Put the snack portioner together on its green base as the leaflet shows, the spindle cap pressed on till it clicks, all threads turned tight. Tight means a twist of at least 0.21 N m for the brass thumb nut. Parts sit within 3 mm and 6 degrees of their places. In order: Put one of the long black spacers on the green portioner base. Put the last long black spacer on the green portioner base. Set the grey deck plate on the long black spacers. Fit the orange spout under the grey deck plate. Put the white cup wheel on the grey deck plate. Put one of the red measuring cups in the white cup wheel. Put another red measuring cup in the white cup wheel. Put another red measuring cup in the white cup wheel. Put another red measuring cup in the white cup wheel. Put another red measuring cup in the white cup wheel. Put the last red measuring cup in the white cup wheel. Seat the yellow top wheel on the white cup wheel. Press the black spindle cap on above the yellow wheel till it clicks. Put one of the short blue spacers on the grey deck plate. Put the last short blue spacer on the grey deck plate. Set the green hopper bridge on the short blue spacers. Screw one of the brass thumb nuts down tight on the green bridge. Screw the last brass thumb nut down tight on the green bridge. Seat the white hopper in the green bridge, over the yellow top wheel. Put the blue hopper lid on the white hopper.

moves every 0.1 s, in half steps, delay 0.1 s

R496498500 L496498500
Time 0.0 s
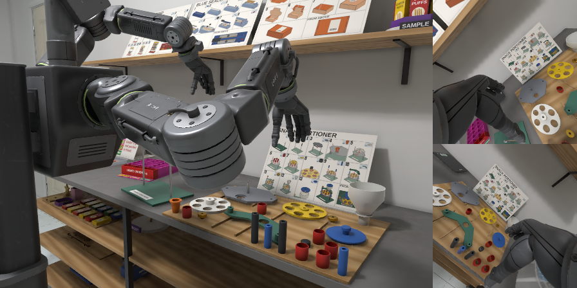C510 R538530431500600500562500578081t513490603i518589604m503590605r489590602l476588586e493519353 L487503512500600500438500422081t513510603i518411604m503410605r489410602l476412586e399448515

Rm500499500
Ri498500500m500484499r500491501l500498501
Ri496500500m500463488r500464495l502480506
Ri496500500m501454468r502447472l505455497
Rm502466464r502458456l506449473
Rm501486474r502482464l503470461
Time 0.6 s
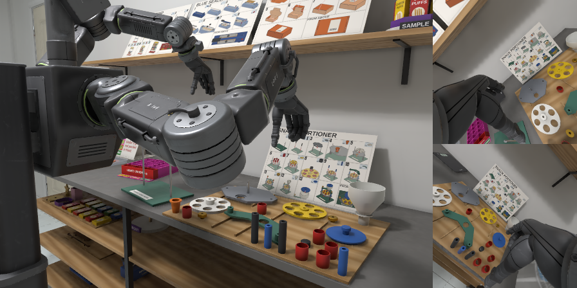C510 R538530431500600500562500578062t513490603i514588604m504540576r491536575l481541582e493519353 L487503512500600500438500422081t513510603i518411604m503410605r489410602l476412586e399448515

Rl502491469
Rm500499494l500500489
Ri499499500r500500496l500500496
R494504508504498508500t500506501i499494501 L486502511
R489514520513492520500t500511501i500489501e506512506 L471504527500504500500
